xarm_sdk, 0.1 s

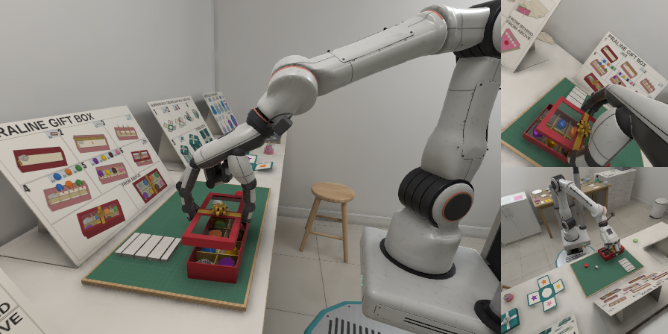R 506 264 93, 0 2 -100, 97 26 0, 91, tips 21 8 177, 34 120 178, 9 120 177, -14 60 80, -31 60 73. Base. Camera 280 673 358, 34 -88 -33, -93 -37 3
arm.set_servo_cartesian([506.1, 264.3, 93.0, 179.7, -0.9, 105.0])
arm.set_gripper_position(565)
arm.move_thumb(21.3, 8.0, 176.6)
arm.move_index(34.0, 119.8, 178.1)
arm.move_middle(8.9, 120.1, 177.4)
arm.move_ring(-14.4, 60.0, 79.7)
arm.move_little(-31.3, 59.6, 72.6)
base.move(0.0, 0.0, 0.0)

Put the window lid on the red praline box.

arm.set_servo_cartesian([491.4, 276.3, 87.5, 177.3, 0.8, 105.0])
arm.set_gripper_position(474)
arm.move_thumb(21.5, 17.4, 176.8)
arm.move_index(33.8, 116.7, 178.1)
arm.move_middle(8.8, 116.6, 177.0)
arm.move_ring(-14.7, 60.4, 79.3)
arm.move_little(-30.8, 59.5, 72.6)
base.move(-0.2, 0.0, 0.0)
